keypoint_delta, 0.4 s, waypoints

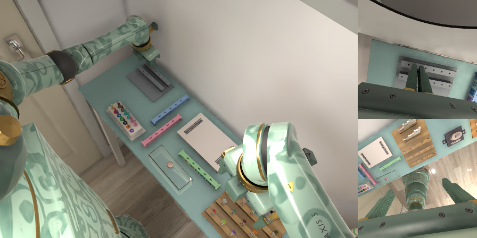R 127 565 156, 0 100 0, 48 0 -88, 110. L -102 880 761, 16 98 14, 68 0 -73, 5. Base. Camera 932, 1 87 50, 100 -1 0

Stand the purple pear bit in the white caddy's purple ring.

R499500500502500500502500500 L500450490497500503503500497 B500500500
